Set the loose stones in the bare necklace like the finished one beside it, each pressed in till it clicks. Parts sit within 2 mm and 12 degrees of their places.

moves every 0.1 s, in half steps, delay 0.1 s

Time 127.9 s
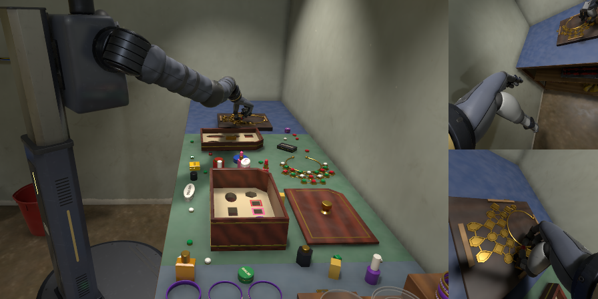C523 R523622623504600504574495567003t518533607i519557608m506545562r490543556l478542551e489568525 L386561647500600500427500431096t515512623i521394624m504394625r487393622l472396602e307561613

R502510498500498500500
R502512500
R500512500
hold
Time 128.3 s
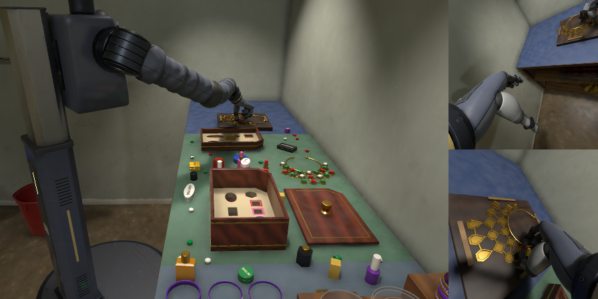C523 R524624623504600503574495567003t518533607i519557608m506545562r490543556l478542551e489568525 L386561647500600500427500431096t515512623i521394624m504394625r487393622l472396602e307561613

R500502500
hold
hold
R500498500t500502499i501497499
Rt501500500i500499500
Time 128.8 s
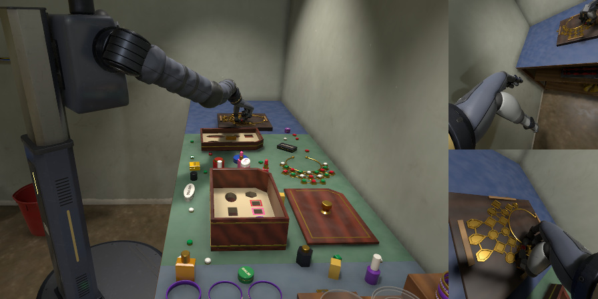C523 R523625623504600503574495567003t518533607i519557608m506545562r490543556l478542551e488568525 L386561647500600500427500431096t515512623i521394624m504394625r487393622l472396602e307561613

R500496500t500498500i500501500
R500496500t500497500i499503499
R500490500t500496500i500504499
R500486498t499495500i499506499m500499503r500499502l500499501
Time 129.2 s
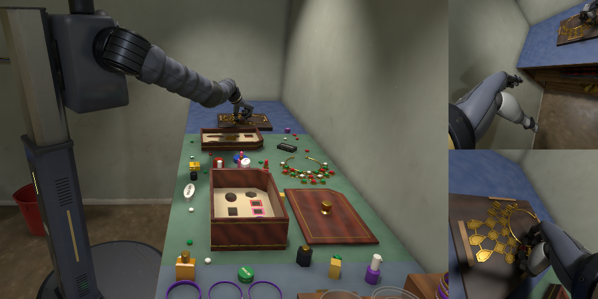C523 R523624623504600503574495567007t518531607i518560608m506545562r490543556l478542551e488568525 L386561647500600500427500431096t515512623i521394624m504394625r487393622l472396602e307561613

R498488498t500499500m500498507r500497503l501498505
Rm500498507r500498506l500499504
Rm500499507r500499504l501498504
Rm500500505r500500503l500499504
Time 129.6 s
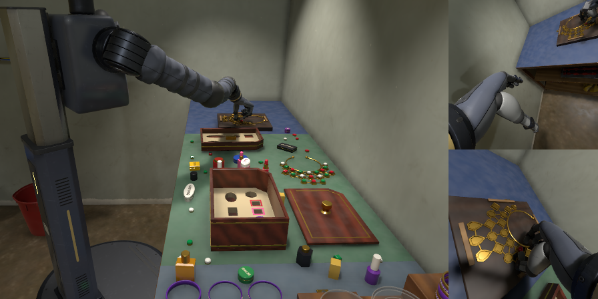C523 R523622622504600504574495567011t518529607i518565608m506543569r490540561l478540555e489568525 L386561647500600500427500431096t515512623i521394624m504394625r487393622l472396602e307561613

Rt500505500i501496500m500500504r500500505l501499505
R500500500i501495500
R500502500
Ri500495500
